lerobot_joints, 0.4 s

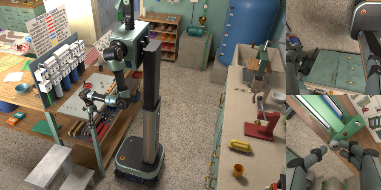R joints 19 61 51 56 -88 3, 397 -716 236, 0 0 -100, 81 -59 0, 24, tips 0 -21 146, 12 20 146, -12 20 147. L joints -20 8 109 -1 -111 90, 223 311 77, -36 17 -92, -5 -99 -16, 126, tips 0 75 145, 12 -74 147, -12 -74 147. Torso joints 934. Base. Camera -515 1336 1293, 26 -74 -62, -94 -33 -1
{"right_j1.pos": 19.0, "right_j2.pos": 61.4, "right_j3.pos": 50.9, "right_j4.pos": 55.9, "right_j5.pos": -88.1, "right_j6.pos": 2.6, "right_grip.pos": 19, "right_thumb_x.pos": 0.0, "right_thumb_y.pos": -20.9, "right_thumb_z.pos": 145.7, "right_index_x.pos": 11.5, "right_index_y.pos": 19.6, "right_index_z.pos": 146.5, "right_middle_x.pos": -11.5, "right_middle_y.pos": 20.2, "right_middle_z.pos": 147.0, "left_j1.pos": -19.6, "left_j2.pos": 8.4, "left_j3.pos": 109.2, "left_j4.pos": -1.3, "left_j5.pos": -111.1, "left_j6.pos": 89.8, "left_grip.pos": 100, "left_thumb_x.pos": 0.0, "left_thumb_y.pos": 75.1, "left_thumb_z.pos": 145.4, "left_index_x.pos": 11.5, "left_index_y.pos": -74.1, "left_index_z.pos": 146.5, "left_middle_x.pos": -11.5, "left_middle_y.pos": -74.1, "left_middle_z.pos": 146.5, "t1.pos": 934.1, "forward.pos": 0.0, "left.pos": 0.0, "turn_left.pos": 0.0}

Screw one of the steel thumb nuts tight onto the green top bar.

{"right_j1.pos": 19.8, "right_j2.pos": 61.2, "right_j3.pos": 49.7, "right_j4.pos": 55.8, "right_j5.pos": -88.2, "right_j6.pos": -51.3, "right_grip.pos": 7, "right_thumb_x.pos": 0.0, "right_thumb_y.pos": -8.3, "right_thumb_z.pos": 140.6, "right_index_x.pos": 11.5, "right_index_y.pos": 10.3, "right_index_z.pos": 143.2, "right_middle_x.pos": -11.5, "right_middle_y.pos": 9.9, "right_middle_z.pos": 143.1, "left_j1.pos": -19.6, "left_j2.pos": 8.4, "left_j3.pos": 109.2, "left_j4.pos": -1.3, "left_j5.pos": -111.1, "left_j6.pos": 89.8, "left_grip.pos": 100, "left_thumb_x.pos": 0.0, "left_thumb_y.pos": 75.2, "left_thumb_z.pos": 145.4, "left_index_x.pos": 11.5, "left_index_y.pos": -74.1, "left_index_z.pos": 146.5, "left_middle_x.pos": -11.5, "left_middle_y.pos": -74.1, "left_middle_z.pos": 146.5, "t1.pos": 934.1, "forward.pos": 0.1, "left.pos": -0.1, "turn_left.pos": 0.0}
